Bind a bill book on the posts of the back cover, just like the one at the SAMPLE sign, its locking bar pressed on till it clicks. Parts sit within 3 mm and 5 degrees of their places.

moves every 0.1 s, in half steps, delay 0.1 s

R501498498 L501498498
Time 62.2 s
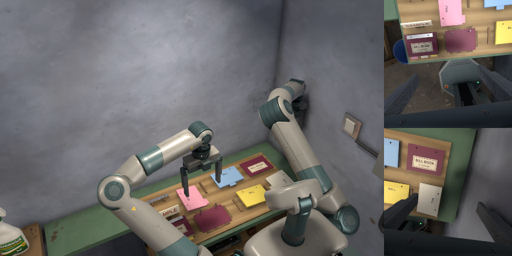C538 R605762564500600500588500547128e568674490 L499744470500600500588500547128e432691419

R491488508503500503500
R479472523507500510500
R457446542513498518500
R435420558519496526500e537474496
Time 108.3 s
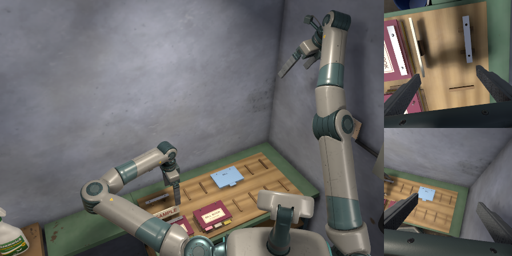C538 R593663544470586542585504553128e603663454 L460799512501600500458500591121e402731451

L394494536
L422496525
hold
L481496507
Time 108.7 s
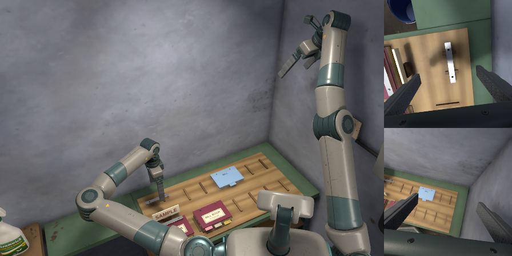C538 R593663544470586542585504553128e603663454 L443799518501600500458500591121e398734446

hold
hold
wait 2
L503498497
L503506497500500500460
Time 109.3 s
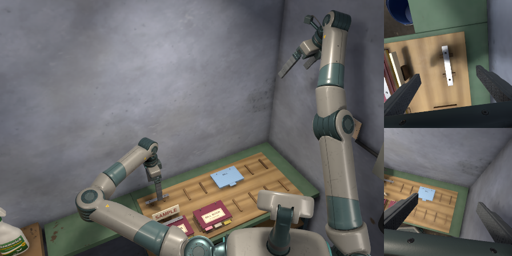C538 R593663544470586542585504553128e603663454 L442799518500600500458500591121e398735445

L505522497500500500460
L504538499500500500460
L504550499500500500460
L502556499500500500460
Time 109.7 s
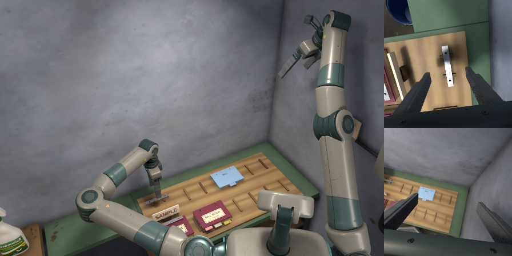C538 R593663544470586542585504553128e603663454 L442802518500600500458500591076e398735445

L503558497500500500485
L503556497
L503552497
L501538498e502508507
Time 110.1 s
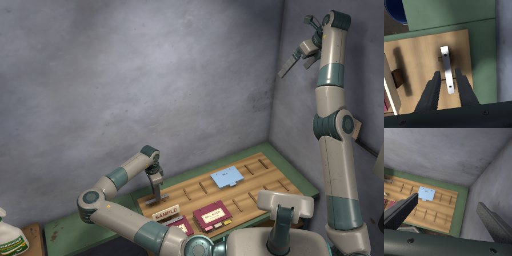C538 R593663544470586542585504553128e603663454 L443811518500600500458500591031e398738446

L501522498e503500505
hold
hold
hold
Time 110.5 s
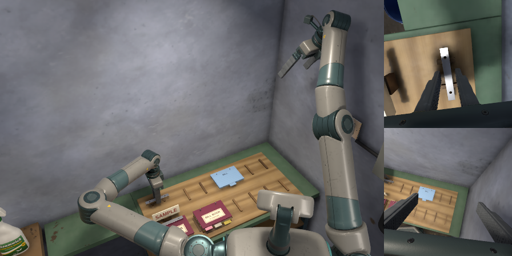C538 R593663544470586542585504553128e603663454 L442817518500600500458500591031e398739446

hold
hold
hold
L503498497500500500469
hold
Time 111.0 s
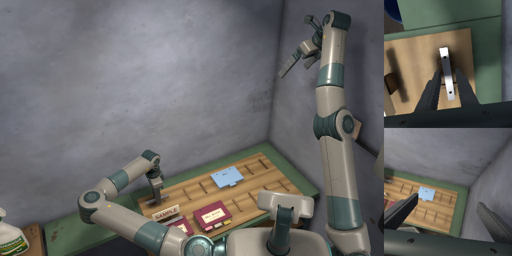C538 R593663544470586542585504553128e604663454 L442817519500600500458500591031e398739446

hold
L501498498
L501484498
L501458498
L507426498
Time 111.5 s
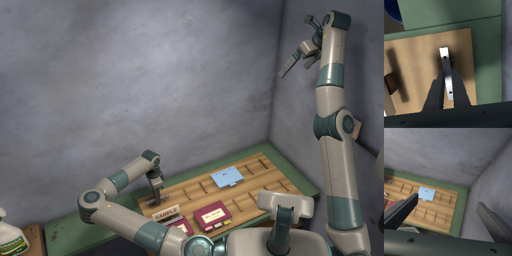C538 R593663544470586542585504553128e604663454 L442816518500600500458500591015e398739446

L514398494
L539398486
L576420476
L607454466e524466538
